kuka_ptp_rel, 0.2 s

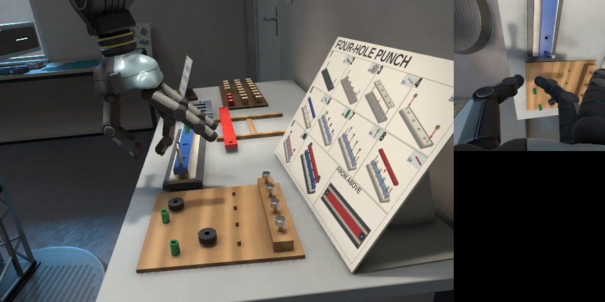R joints 21 38 -2 123 18 14 -41, 578 -204 117, 10 2 -99, 99 2 10, 20, tips 0 -23 176, 30 122 159, 0 21 178, -30 125 157. Torso joints 590. Base. Camera 768 -801 360, -6 91 -40, 100 4 -8

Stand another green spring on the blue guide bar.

PTP_REL {A1 3.01, A2 2.59, A3 -0.29, A4 -4.51, A5 -1.05, A6 1.83, A7 -1.38}
GRIP(20.6)
